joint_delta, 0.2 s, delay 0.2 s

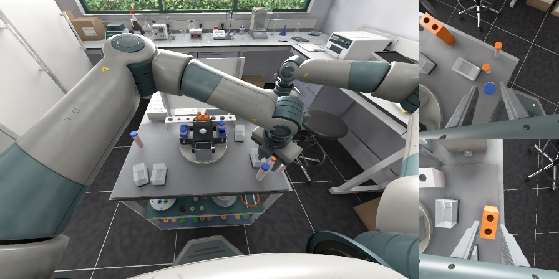R joints 102 55 -106 98 -84 82 -122, 612 -376 133, 0 1 -100, -28 -96 -1, 44. L joints 103 -14 -97 106 -95 69 -118, 383 -267 155, 14 -24 -96, -87 -50 0, 49. Torso joints 726. Base. Camera 134 -14 599, 66 -9 -75, -14 -99 0

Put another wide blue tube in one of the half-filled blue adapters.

R499500499500499498500500 L475493458505454472523500 T502 B500500500
